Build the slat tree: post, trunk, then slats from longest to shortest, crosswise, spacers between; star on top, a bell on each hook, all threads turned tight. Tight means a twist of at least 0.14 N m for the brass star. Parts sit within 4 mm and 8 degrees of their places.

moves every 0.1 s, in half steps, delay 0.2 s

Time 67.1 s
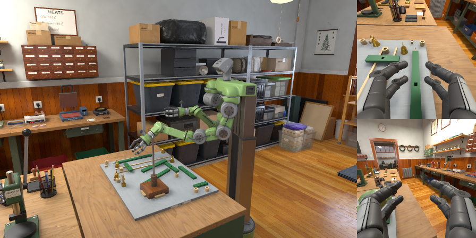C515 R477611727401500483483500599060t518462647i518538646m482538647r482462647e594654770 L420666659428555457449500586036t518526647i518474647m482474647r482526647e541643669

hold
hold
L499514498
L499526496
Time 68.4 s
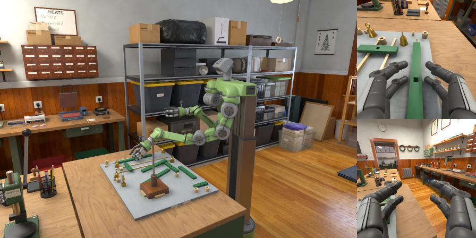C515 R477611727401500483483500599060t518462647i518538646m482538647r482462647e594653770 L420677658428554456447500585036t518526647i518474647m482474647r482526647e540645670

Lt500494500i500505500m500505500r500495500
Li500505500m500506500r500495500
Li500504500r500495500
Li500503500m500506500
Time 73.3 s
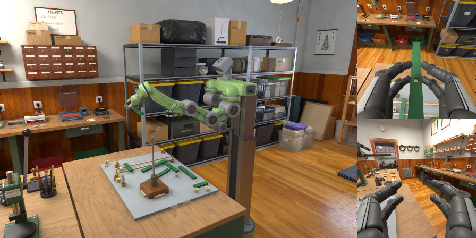C515 R477611727401500483483500599060t518462647i518538646m482538647r482462647e594654770 L426582645455554571584499554017t518516647i518484647m482481647r482518647e518581628

L504498501m500521492 B499503500
B499503500
B499504500
Lm500522492 B499504500
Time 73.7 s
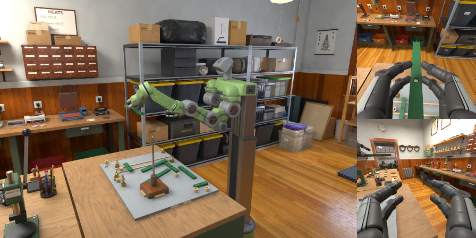C515 R478611726401500483483500599060t518462647i518538646m482538647r482462647e595654769 L427582644455554571584499554017t518516647i518484647m482481647r482518647e519581627

Lm500522491r500479491 B499505500
B499506500
Lm500523491 B499506500
B498506500
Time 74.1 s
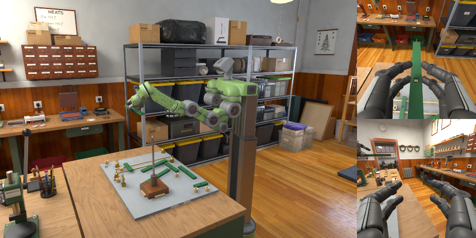C515 R478611724401500483483500599060t518462647i518538646m482538647r482462647e595654768 L427582642455554571584499554017t518516647i518484647m482482647r482518647e519581626

Lr500478491 B498507500
Lm500523490 B498508500
Lm500524490 B498508500
B498508500
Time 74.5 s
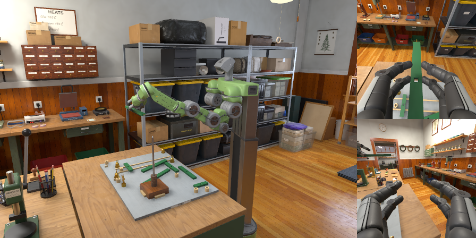C515 R480611721401500483483500599060t518462647i518538646m482538647r482462647e597654764 L429582639455554571584499554017t518516647i518484647m482482647r482518647e521581623

B498509500
Lr500477491 B498509500
Lr500477490 B497509499
Lm500525489 B497510499
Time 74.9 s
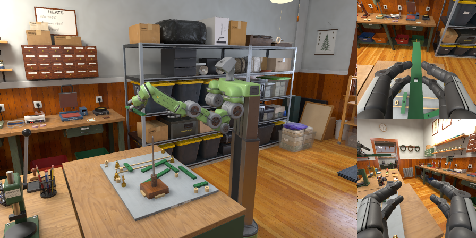C515 R481611718401500483483500599060t518462647i518538646m482538647r482462647e598654762 L430582636455554571584499554017t518516647i518484647m482482647r482518647e522581620

B497510500
Lr500476490 B498510500
B497511500
Lm500526489 B497511500
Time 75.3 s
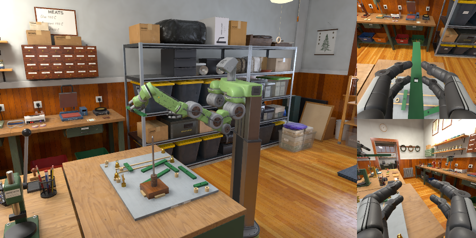C515 R483611714401500483483500599060t518462647i518538646m482538647r482462647e600654757 L432582632455554571584499554017t518516647i518484647m482482647r482518647e524581615

B497511500
Lm500526488r500475489 B498510500
B497511500
B497511500
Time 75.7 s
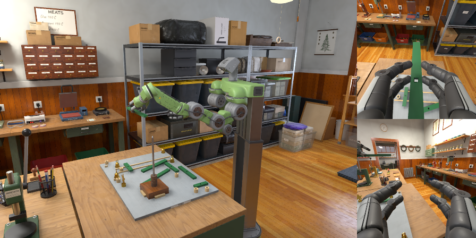C515 R485611709401500483483500599060t518462647i518538646m482538647r482462647e602654753 L434582627455554571584499554017t518516647i518484647m482482647r482518647e526581611

Lm500527488 B497511500
Lr500474489 B498510500
B497510500
Lr500474488 B497511500
